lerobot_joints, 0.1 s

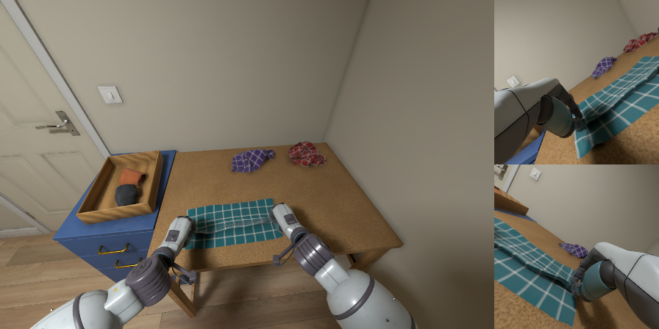R joints 6 32 -22 126 -11 -46 40, 569 -165 844, 47 6 -88, 87 12 48, 0, tips 22 53 152, 29 69 155, 6 65 153. L joints 17 49 -41 128 -22 -52 67, 550 172 842, 47 -5 -88, -87 11 -47, 0, tips 22 -54 151, 30 -70 155, 6 -65 152. Torso joints 524. Base. Head -6 41. Camera 166 -8 1507, 75 -8 -66, -10 -99 0
{"right_j1.pos": 6.4, "right_j2.pos": 31.9, "right_j3.pos": -21.7, "right_j4.pos": 126.3, "right_j5.pos": -11.2, "right_j6.pos": -45.9, "right_j7.pos": 39.5, "right_grip.pos": 0, "right_thumb_x.pos": 21.7, "right_thumb_y.pos": 52.6, "right_thumb_z.pos": 151.8, "right_index_x.pos": 29.4, "right_index_y.pos": 68.6, "right_index_z.pos": 154.6, "right_middle_x.pos": 6.4, "right_middle_y.pos": 64.7, "right_middle_z.pos": 152.9, "left_j1.pos": 16.6, "left_j2.pos": 49.4, "left_j3.pos": -40.8, "left_j4.pos": 128.1, "left_j5.pos": -22.0, "left_j6.pos": -52.0, "left_j7.pos": 67.2, "left_grip.pos": 0, "left_thumb_x.pos": 22.2, "left_thumb_y.pos": -53.8, "left_thumb_z.pos": 151.1, "left_index_x.pos": 29.9, "left_index_y.pos": -70.4, "left_index_z.pos": 154.6, "left_middle_x.pos": 5.8, "left_middle_y.pos": -65.4, "left_middle_z.pos": 152.0, "t1.pos": 524.3, "forward.pos": 0.0, "left.pos": 0.0, "turn_left.pos": 0.0, "pan.pos": -5.8, "tilt.pos": 41.3}

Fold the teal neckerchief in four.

{"right_j1.pos": 7.1, "right_j2.pos": 32.3, "right_j3.pos": -22.1, "right_j4.pos": 126.3, "right_j5.pos": -10.0, "right_j6.pos": -47.2, "right_j7.pos": 39.2, "right_grip.pos": 0, "right_thumb_x.pos": 24.3, "right_thumb_y.pos": 72.3, "right_thumb_z.pos": 143.4, "right_index_x.pos": 29.0, "right_index_y.pos": 51.9, "right_index_z.pos": 147.3, "right_middle_x.pos": 6.2, "right_middle_y.pos": 60.8, "right_middle_z.pos": 150.4, "left_j1.pos": 17.1, "left_j2.pos": 49.5, "left_j3.pos": -41.1, "left_j4.pos": 128.1, "left_j5.pos": -20.7, "left_j6.pos": -52.5, "left_j7.pos": 66.6, "left_grip.pos": 0, "left_thumb_x.pos": 24.6, "left_thumb_y.pos": -72.7, "left_thumb_z.pos": 143.1, "left_index_x.pos": 29.2, "left_index_y.pos": -54.1, "left_index_z.pos": 148.3, "left_middle_x.pos": 6.2, "left_middle_y.pos": -63.3, "left_middle_z.pos": 150.7, "t1.pos": 524.3, "forward.pos": 0.0, "left.pos": -0.1, "turn_left.pos": 0.0, "pan.pos": -5.8, "tilt.pos": 41.3}
